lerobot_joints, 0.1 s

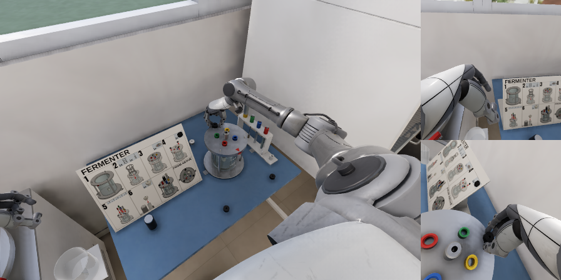R joints 28 50 -21 77 76 -61 -38, 674 -446 965, 0 -1 -100, 73 69 -1, 23, tips 15 31 134, 26 72 136, 7 70 136, -11 44 72. L joints 50 80 -85 134 4 -42 132, 539 202 1122, 12 -56 -82, -98 -21 0, 18, tips 16 -27 122, 18 -75 123, 7 -47 80, -11 -43 71. Torso joints 921. Base. Head -34 48. Camera 122 -45 1618, 55 -37 -75, -56 -83 0
{"right_j1.pos": 28.0, "right_j2.pos": 49.7, "right_j3.pos": -21.4, "right_j4.pos": 76.5, "right_j5.pos": 76.1, "right_j6.pos": -60.9, "right_j7.pos": -37.9, "right_grip.pos": 23, "right_thumb_x.pos": 15.4, "right_thumb_y.pos": 31.2, "right_thumb_z.pos": 134.4, "right_index_x.pos": 26.0, "right_index_y.pos": 71.5, "right_index_z.pos": 135.8, "right_middle_x.pos": 7.0, "right_middle_y.pos": 70.1, "right_middle_z.pos": 135.7, "right_ring_x.pos": -10.6, "right_ring_y.pos": 43.8, "right_ring_z.pos": 71.6, "left_j1.pos": 49.8, "left_j2.pos": 80.0, "left_j3.pos": -85.3, "left_j4.pos": 134.3, "left_j5.pos": 3.6, "left_j6.pos": -41.6, "left_j7.pos": 132.3, "left_grip.pos": 17, "left_thumb_x.pos": 15.8, "left_thumb_y.pos": -27.0, "left_thumb_z.pos": 122.4, "left_index_x.pos": 17.6, "left_index_y.pos": -74.8, "left_index_z.pos": 123.3, "left_middle_x.pos": 7.0, "left_middle_y.pos": -47.2, "left_middle_z.pos": 80.0, "left_ring_x.pos": -10.6, "left_ring_y.pos": -43.3, "left_ring_z.pos": 71.2, "t1.pos": 921.0, "forward.pos": 0.0, "left.pos": 0.0, "turn_left.pos": 0.0, "pan.pos": -33.9, "tilt.pos": 48.0}

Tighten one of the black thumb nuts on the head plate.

{"right_j1.pos": 28.8, "right_j2.pos": 49.8, "right_j3.pos": -21.1, "right_j4.pos": 75.1, "right_j5.pos": 78.8, "right_j6.pos": -62.3, "right_j7.pos": -41.5, "right_grip.pos": 17, "right_thumb_x.pos": 15.9, "right_thumb_y.pos": 38.2, "right_thumb_z.pos": 131.8, "right_index_x.pos": 25.0, "right_index_y.pos": 65.5, "right_index_z.pos": 134.2, "right_middle_x.pos": 6.5, "right_middle_y.pos": 64.6, "right_middle_z.pos": 133.7, "right_ring_x.pos": -10.6, "right_ring_y.pos": 43.6, "right_ring_z.pos": 70.9, "left_j1.pos": 49.8, "left_j2.pos": 80.1, "left_j3.pos": -85.3, "left_j4.pos": 134.5, "left_j5.pos": 3.6, "left_j6.pos": -41.6, "left_j7.pos": 132.3, "left_grip.pos": 17, "left_thumb_x.pos": 16.1, "left_thumb_y.pos": -27.1, "left_thumb_z.pos": 122.4, "left_index_x.pos": 17.9, "left_index_y.pos": -74.6, "left_index_z.pos": 123.4, "left_middle_x.pos": 7.0, "left_middle_y.pos": -47.2, "left_middle_z.pos": 80.1, "left_ring_x.pos": -10.6, "left_ring_y.pos": -43.9, "left_ring_z.pos": 71.1, "t1.pos": 921.1, "forward.pos": 0.0, "left.pos": -0.1, "turn_left.pos": 0.0, "pan.pos": -33.9, "tilt.pos": 48.0}
